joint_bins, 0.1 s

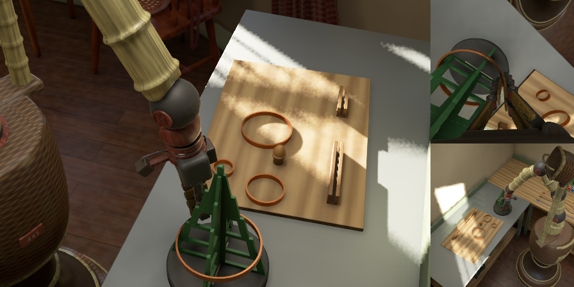R joints -22 14 24 112 11 22 -50, 495 214 91, 10 12 -99, -89 46 -4, 3. Torso joints 170. Camera 969 -324 963, -46 55 -70, 76 65 1

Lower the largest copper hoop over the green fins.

128 128 128 128 128 128 128 26 128
